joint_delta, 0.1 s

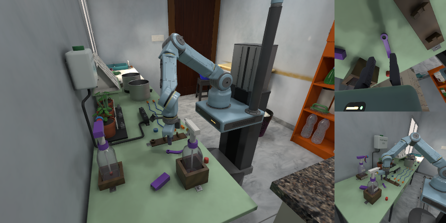R joints -1 52 48 99 -64 61 -96, 514 273 83, -2 -1 -100, -52 -85 1, 33. Torso joints 495. Camera 715 845 523, -28 -85 -45, -94 33 -4

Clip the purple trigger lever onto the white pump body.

R500505497497499497500500
